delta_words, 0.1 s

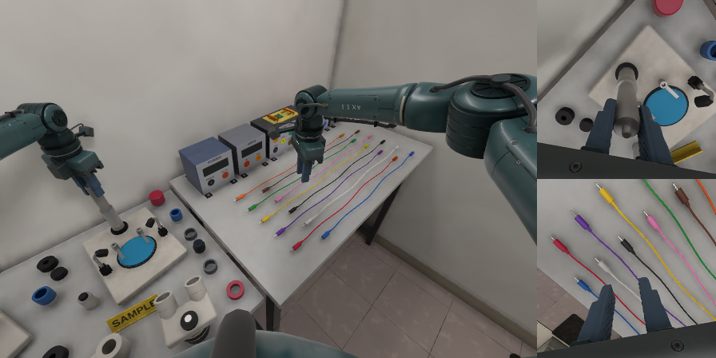R 97 409 494, 0 100 0, -24 0 97, 28. L -470 422 439, 0 100 0, 97 0 -23, 24. Base. Camera 1371, 0 65 76, 100 0 0

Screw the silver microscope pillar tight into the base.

R right 0 L right 1 up 1 away 2 cw 29 close 24 B500500500
